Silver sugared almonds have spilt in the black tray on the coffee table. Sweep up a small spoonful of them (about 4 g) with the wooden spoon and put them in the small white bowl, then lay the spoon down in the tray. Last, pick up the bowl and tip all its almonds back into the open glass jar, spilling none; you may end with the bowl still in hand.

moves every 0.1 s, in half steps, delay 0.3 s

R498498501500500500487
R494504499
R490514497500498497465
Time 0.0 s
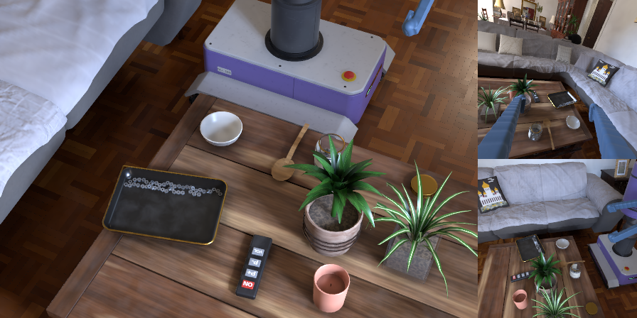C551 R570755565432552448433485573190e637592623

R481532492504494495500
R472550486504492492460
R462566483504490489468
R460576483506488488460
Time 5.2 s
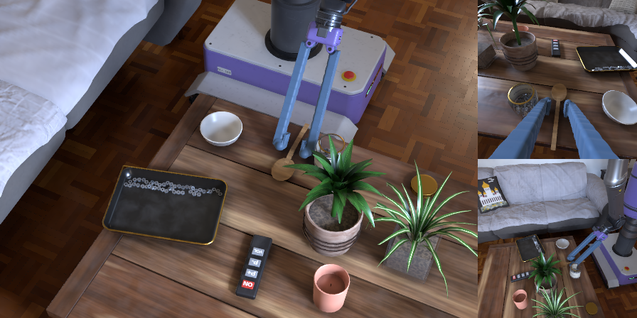C551 R532852543475579444409500541040e561669563

hold
R500498500500500500460
hold
hold
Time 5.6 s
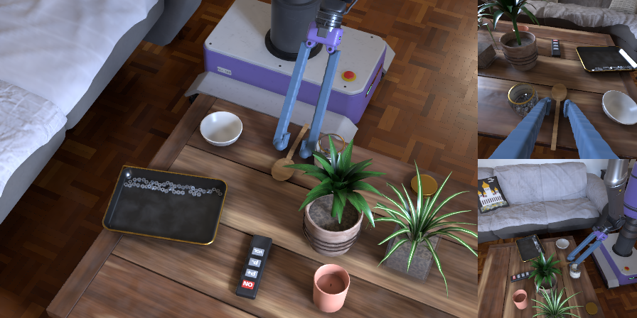C551 R532852543475579444409500541040e561669563

hold
hold
hold
hold
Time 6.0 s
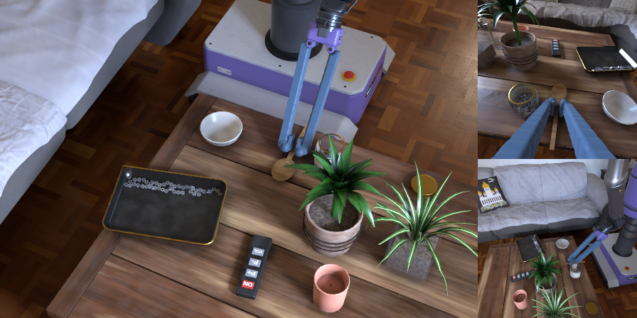C551 R532852543475579444409500541012e561669563

hold
R500490500
R500480500
R499468498
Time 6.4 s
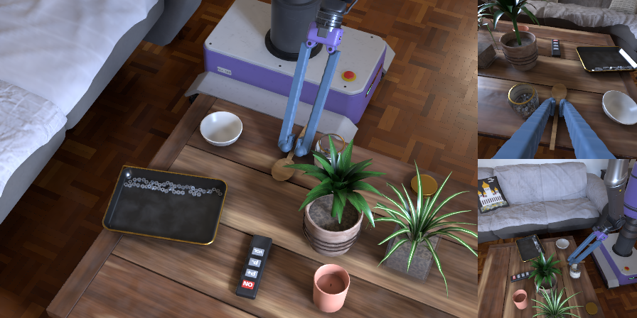C551 R532852543475579444409500541012e561669563

R496458498500502500500
R491452494500506500500
R485454486500510503500
R476462478501518504500
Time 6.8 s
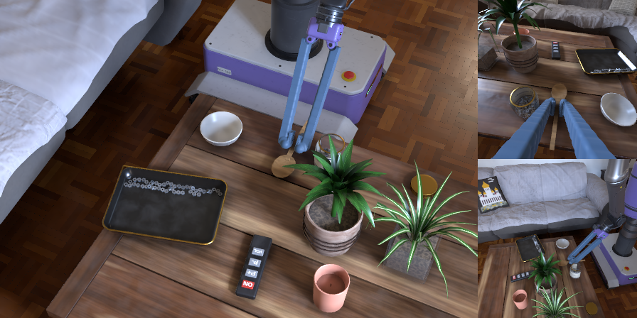C551 R532846543475579444409500541012e561663563

R470468473501524504500
R466474471502528503500
R463476467503528500500
R464478469504528499500
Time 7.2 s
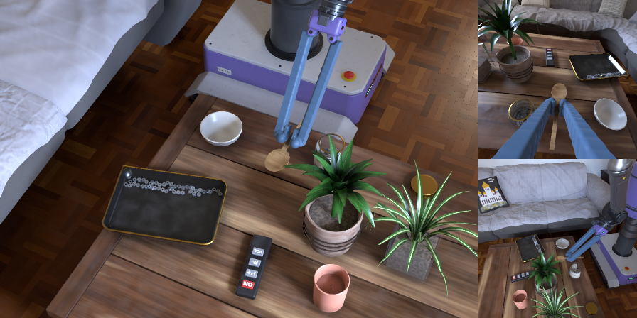C551 R527838538467578447414499551012e564652564

R464478469505530496500
R467480470506530495500
R466480468507530492500
R466482471506530491500
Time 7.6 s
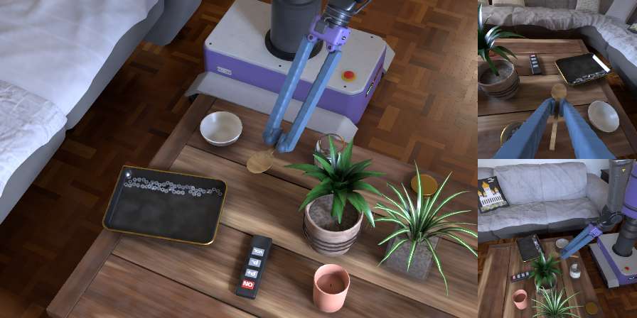C551 R520834532458580457427499568012e564643566

R468484471506530488500
R471486472506528488500
R472486473505526486500
R475488476505524486500
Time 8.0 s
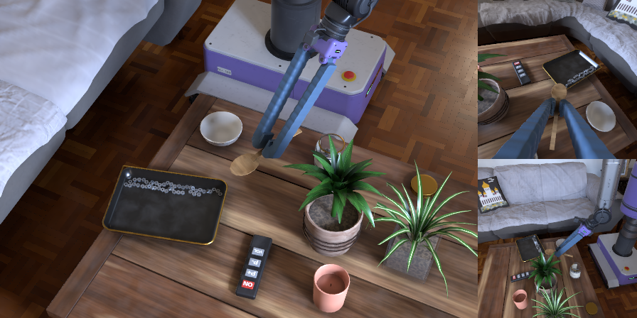C551 R513831525456585471444500583012e558634567

R476488478505522486500
R479490478504520485500
R481490482502520486500
R482492483502520486500
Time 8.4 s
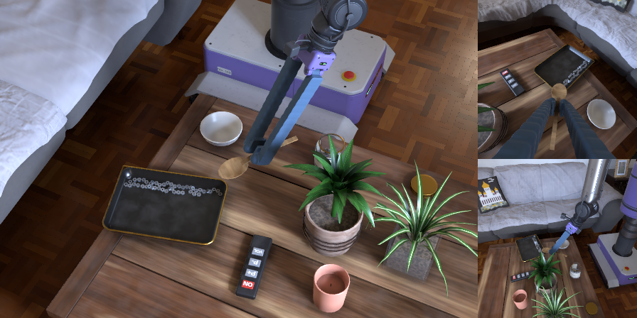C551 R508829519460590482460501592012e549630568

R482492483502518486500
R482494483502518486500
R482494483501520484500
R484494482501522484500
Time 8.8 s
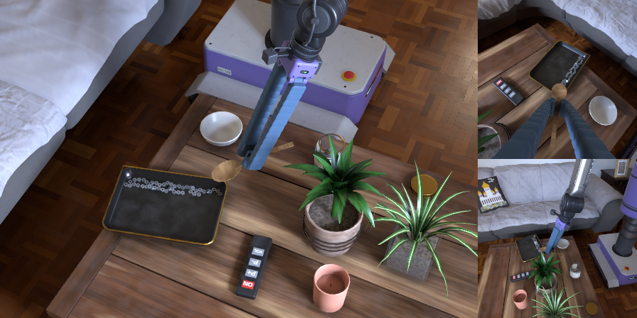C551 R504827515468594489474502597012e540629569

R484494482501522482500
R483492480500522480500
R484494479498522481500
R483494480498524481500
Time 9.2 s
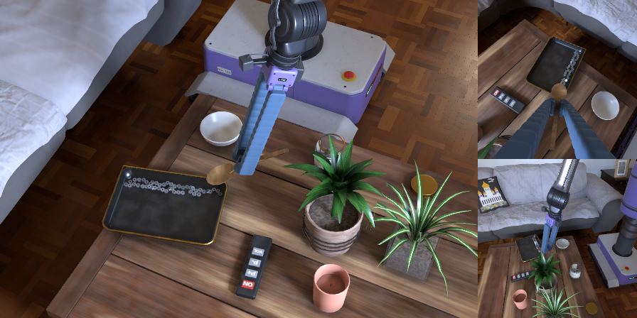C551 R500826511478597495490503599012e530630569

R486494481497524480500
R486496481497524480500
R483496480497524480500
R486496481497526480500
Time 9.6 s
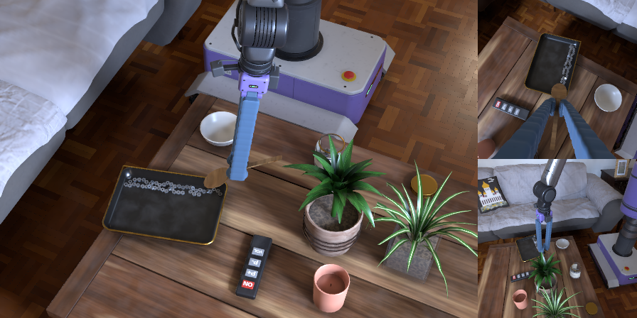C551 R497825506491600498508503600012e519633571

R486494481494526479500
R486496481493526480500
R486498481494526482500
R487498482494524482500
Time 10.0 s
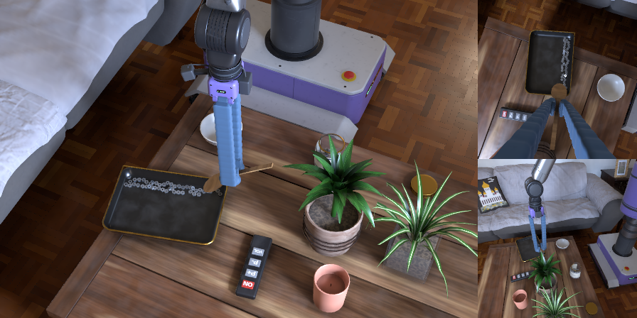C551 R494825502503600497525502597012e511636572

R488496484495520484500
R490496487496516488500
R494498492497512492500
R496498495496508495500
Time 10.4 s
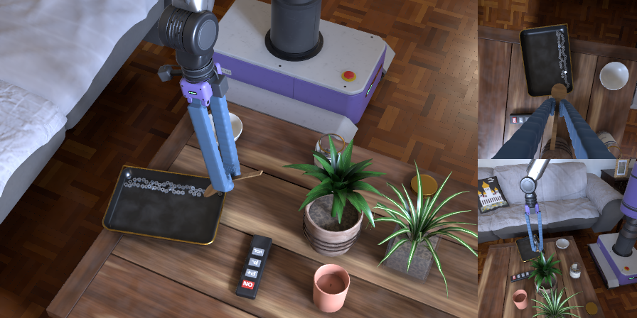C551 R490825498516598491544501590012e498641575

hold
R500498500500500500500
hold
hold
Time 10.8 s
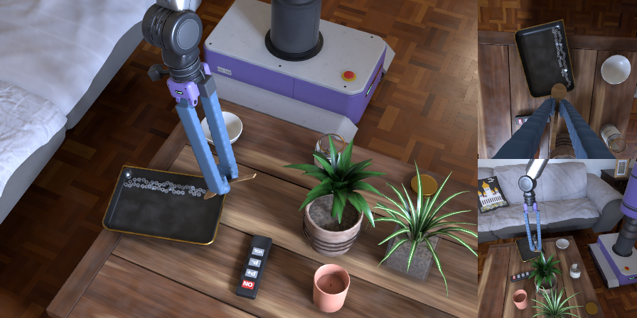C551 R489825497520597488550501587012e495642576

R500506500
R500516500
R500528497
R499532496500498500500
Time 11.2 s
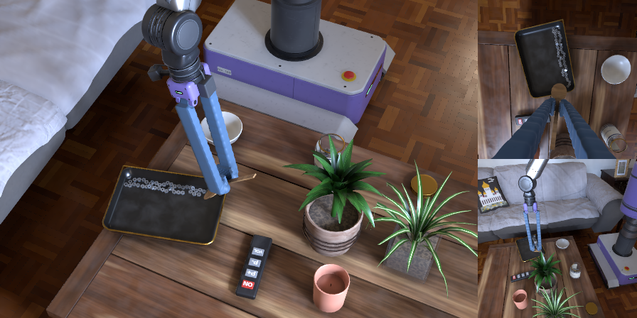C551 R490825497520597489549500587012e496643576

R499532498
R500524500
R500514500
R500510500498500501500
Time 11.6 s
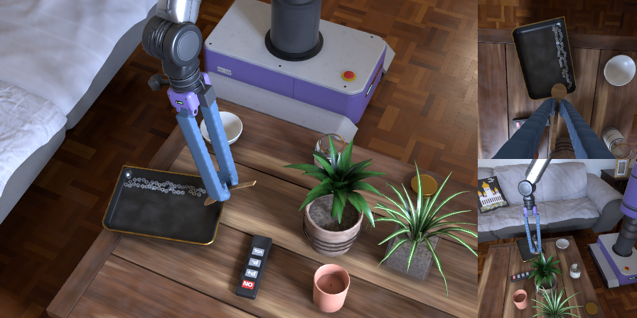C551 R489832496520597490548499587012e495650575

hold
hold
hold
R500496507499500498500
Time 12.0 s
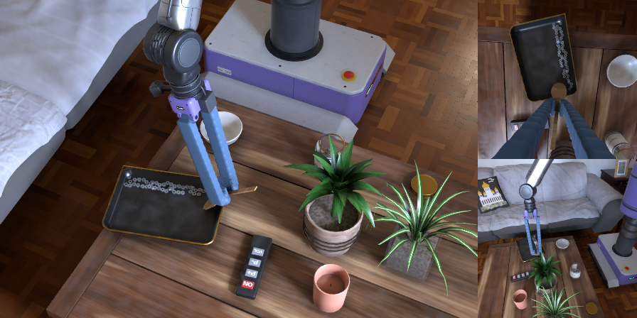C551 R489835496520597489548500587012e495652575

R499496516498500497500
R492494519499500496500
R486496518
R481498522503500500500
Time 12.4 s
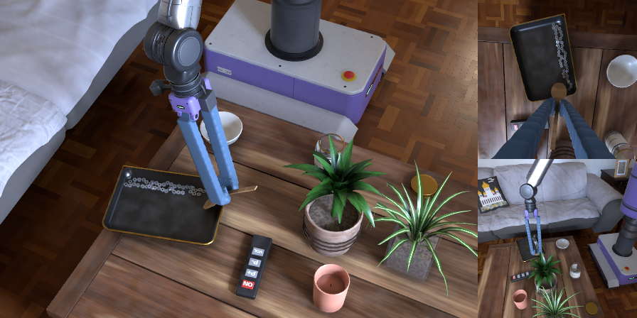C551 R489835497520597488548501587012e495651575

R478500521504500505500
R475502516506500511500
R470504510508500514500
R468504507508500514500
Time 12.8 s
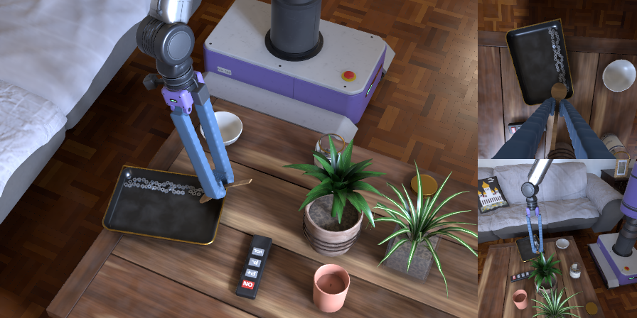C551 R486835502520597489549500587012e491649577

R466504505507500512500
R465502506504502509500
R465500506
R463500507501502504500
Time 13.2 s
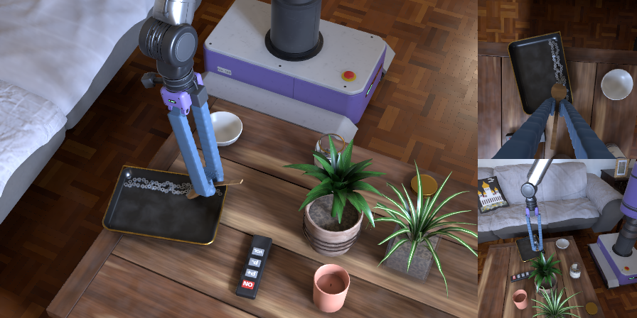C551 R480836504513599493549500587012e493650576

R463498507500504503500
R465498506
R464498505501502502500
R462500506501504502500
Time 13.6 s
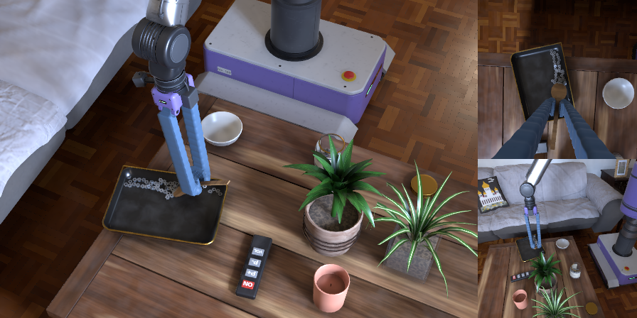C551 R472837505509599495550500587012e491651576

R464498505501508502500
R465498504500510503500
R465498504500510503500
R464498505498510501500
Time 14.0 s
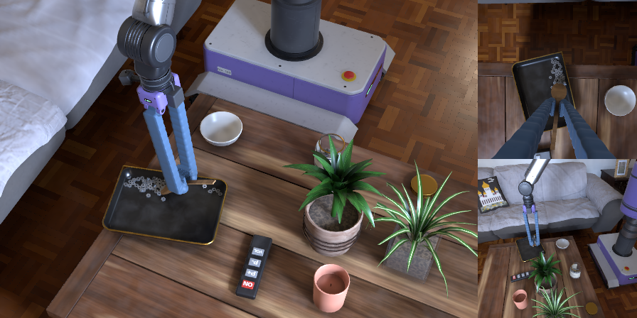C551 R463837506509600495554500584012e486653578

R464498505500508500500
R470500503500508500500
R477500502500506500500
R487498502
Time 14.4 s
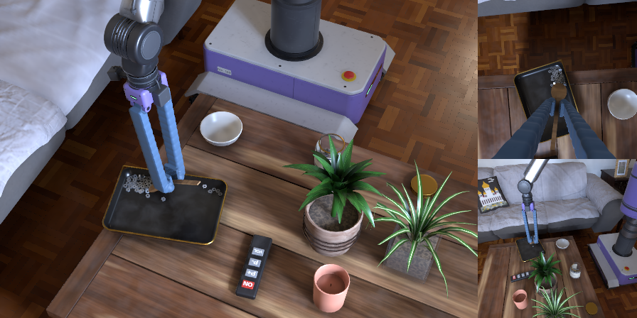C551 R456836507508600494559500581012e483654580

hold
hold
hold
hold
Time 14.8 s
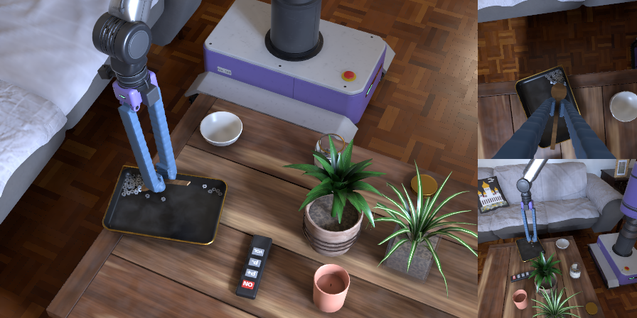C551 R452837507508599494562500579012e480656581

hold
hold
hold
hold
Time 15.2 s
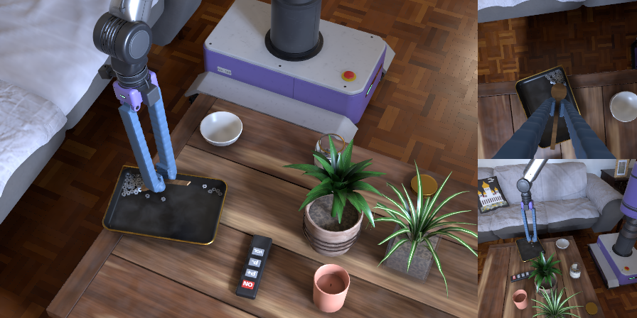C551 R452837507508600494562500579012e480656581

hold
hold
hold
hold
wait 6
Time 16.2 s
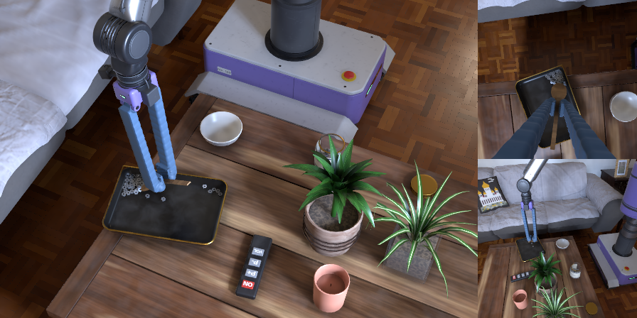C551 R452837507508600494562500579012e480656581

hold
hold
hold
hold
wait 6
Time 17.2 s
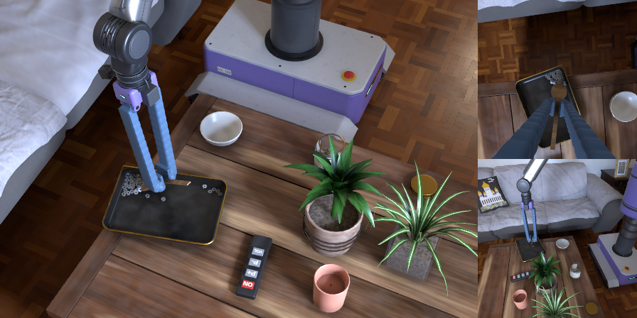C551 R452837507508600494562500579012e480656581

hold
hold
hold
hold
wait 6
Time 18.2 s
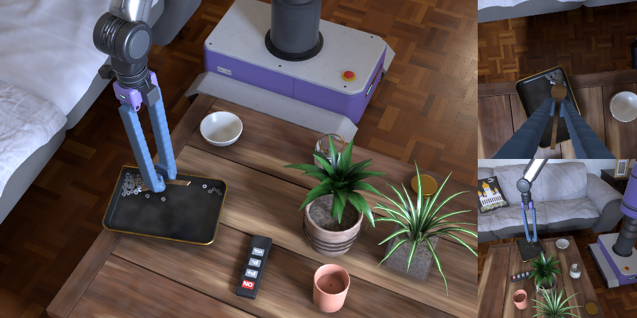C551 R452837507508600494562500579012e480656581

hold
hold
hold
hold
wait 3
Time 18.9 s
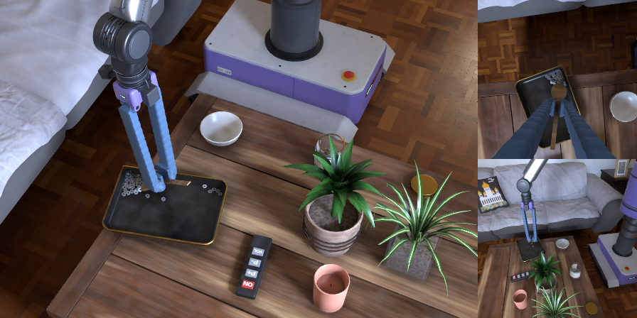C551 R452837507508600494562500579012e480656581

hold
hold
hold
hold
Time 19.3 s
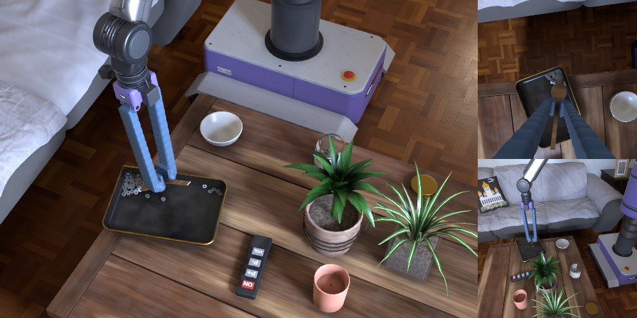C551 R452837507508600494562500579012e480656581

hold
R493498500501506502500
R486500501501512502500
R477500500501516502500
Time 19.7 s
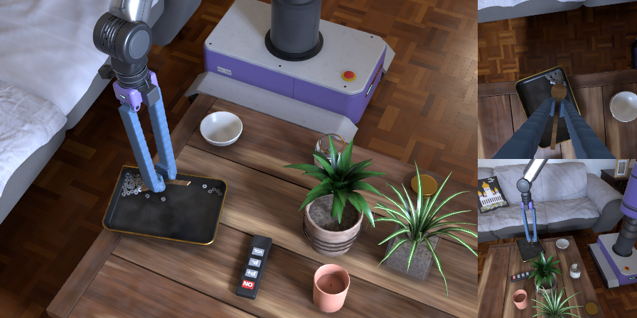C551 R452837507508600494562500579012e480656581

R473500500501518502500
R473500500502522503500
R473500500502522503500
R474500499502516503500
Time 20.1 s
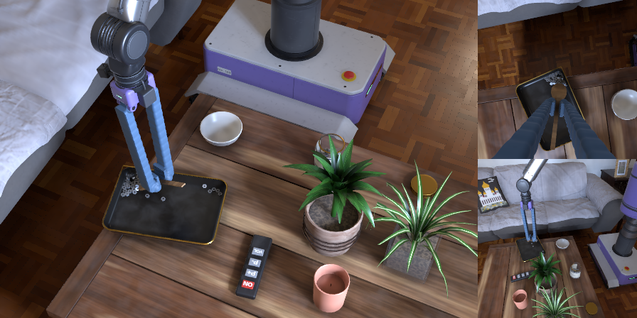C551 R449837507507600494567500574012e479657582

R478500501
R491502502504490505500
R502504506505476506500
R506504508506470508500
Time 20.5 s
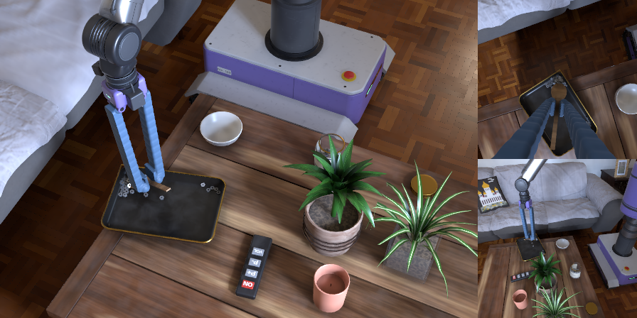C551 R443837507505600495578500563012e477660583

R506504508507468510500
R509506506508472511500
R510508503512476516500
R511510502513482518500
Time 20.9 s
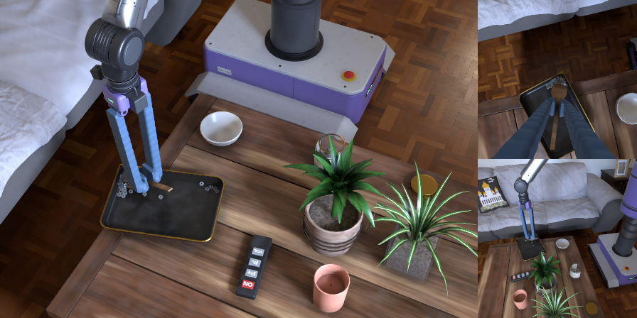C551 R443838508501600499566500575012e481661580

R510512503513484520500
R510514503512484523500
R510514503511486522500
R508514504511486522500
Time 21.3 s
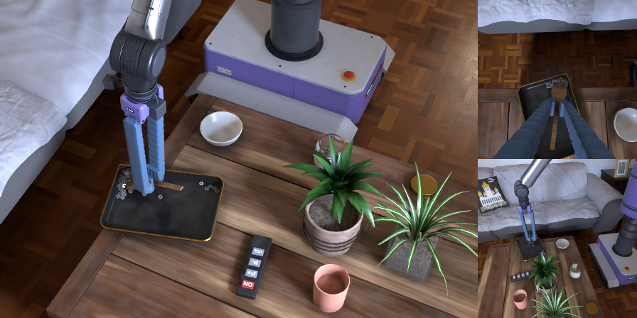C551 R445840509492599506554500584012e488664577

R509514506510484523500
R510516507510484523500
R508516507510486523500
R506516508508486524500
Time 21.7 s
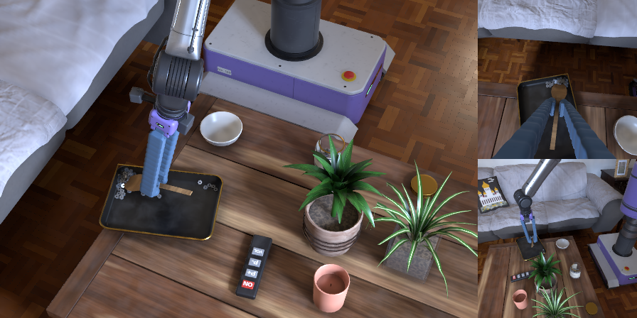C551 R447844510474596513543500590012e503670571

R506516508507486522500
R505514506507486520500
R502510506506490515500
R501506504502494509500
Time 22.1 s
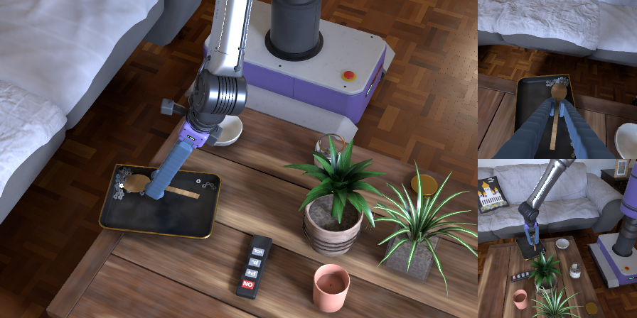C551 R449848511456589515533500594012e514676567

hold
hold
hold
hold
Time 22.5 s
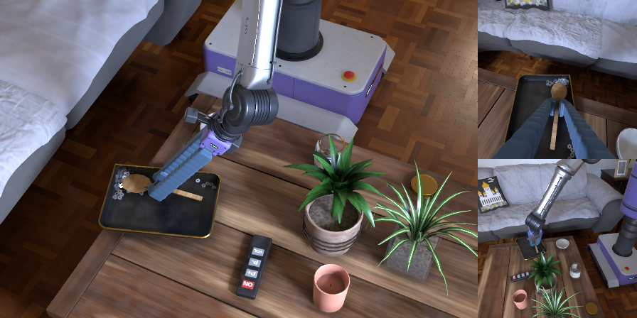C551 R450850512447584514527500596012e519680566

hold
hold
hold
hold
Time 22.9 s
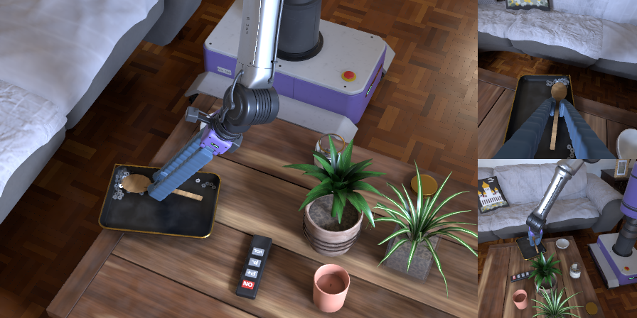C551 R450850512448584514527500596012e519680566

hold
hold
hold
hold
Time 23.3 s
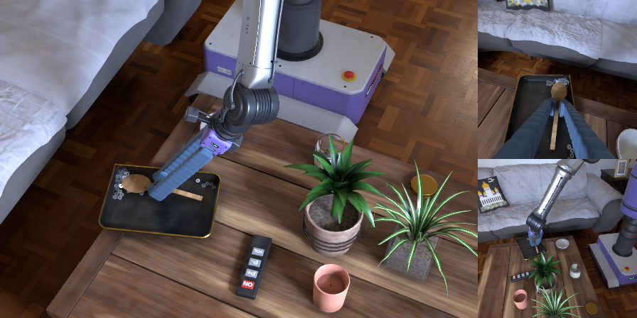C551 R450850512448584514527500596012e519680566

hold
hold
hold
hold
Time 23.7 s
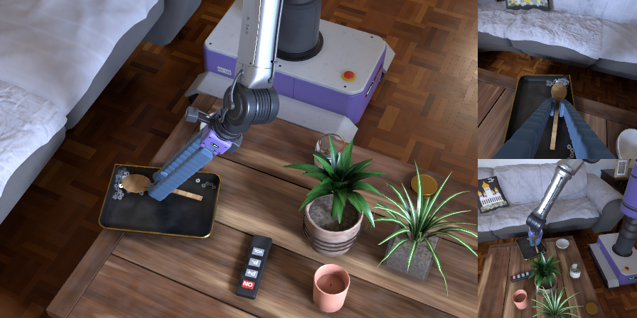C551 R450850512448584514527500596012e519680566

hold
hold
hold
hold
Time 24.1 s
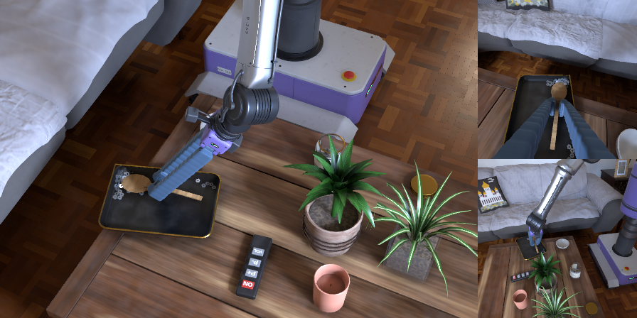C551 R450850512448584514527500596012e519680566

hold
hold
hold
hold
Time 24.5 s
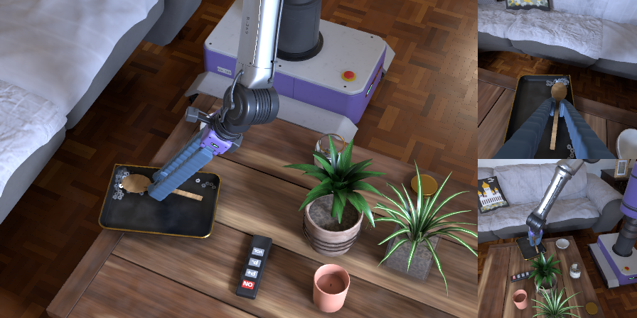C551 R450850512448584514527500596012e519680566

hold
hold
hold
hold
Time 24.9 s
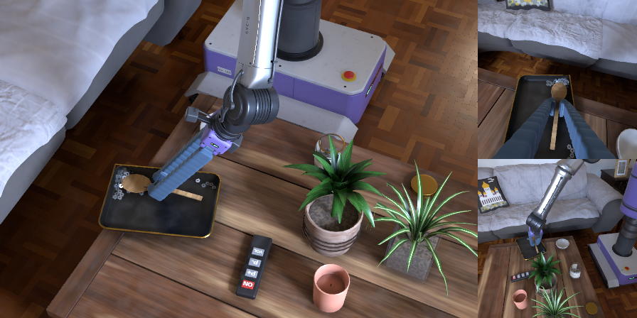C551 R450850512448584514527500596012e519680566

hold
hold
hold
hold
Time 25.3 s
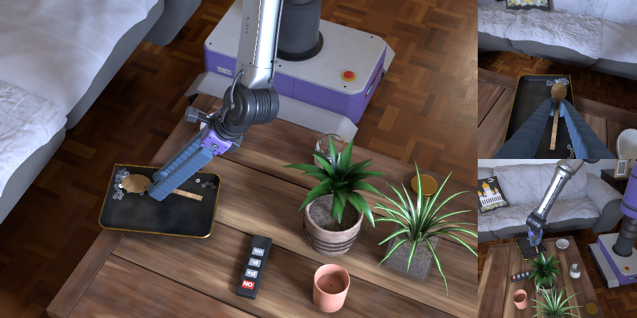C551 R450850512448584514527500596012e519680566

hold
hold
hold
hold
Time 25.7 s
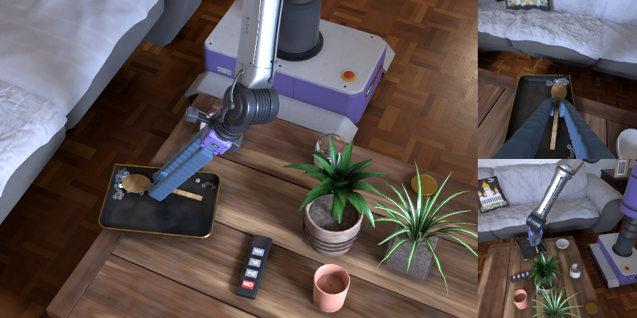C551 R450850512448584514527500596012e519680566

hold
hold
hold
hold
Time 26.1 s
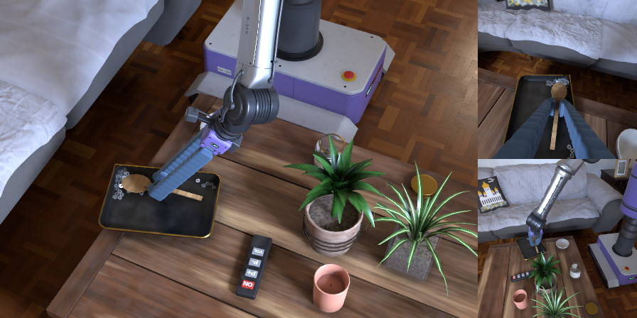C551 R450850512448584514527500596012e519680566

hold
hold
hold
hold
